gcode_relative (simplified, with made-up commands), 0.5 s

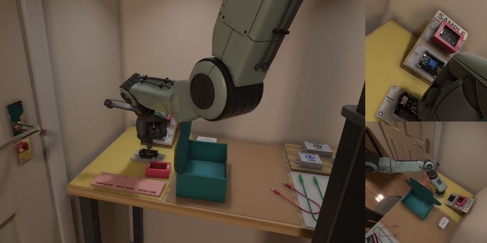R 315 -510 52, 0 0 -100, -34 -94 0, 0, tips 29 53 98, 23 60 150, 7 52 90, -14 48 80. Base. Camera 241 318 472, -4 -93 -37, -100 3 4

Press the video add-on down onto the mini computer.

G91 G1 X-2.2 Y1.1 Z-19.1
M100 (thumb) -1.2 0.2 0.5
M100 (index) 0.0 -1.0 -0.3
